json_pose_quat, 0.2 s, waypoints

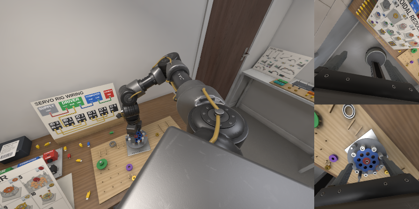R 425 -389 118, 0 0 -100, 41 -91 -1, 89. L 521 359 445, 0 0 -100, 0 -100 0, 110. Base. Head -60 42. Camera 92 -72 754, 37 -64 -67, -87 -50 0
{"right": {"position": [0.425, -0.389, 0.118], "rotation": [0.003, -0.978, -0.209, 0.001], "gripper": 0.089}, "left": {"position": [0.521, 0.359, 0.445], "rotation": [0.000, 1.000, 0.000, 0.000], "gripper": 0.110}, "base": [0.000, 0.000, 0.000], "head": [-1.047, 0.732]}

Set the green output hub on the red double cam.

{"right": {"position": [0.425, -0.389, 0.119], "gripper": 0.090}}
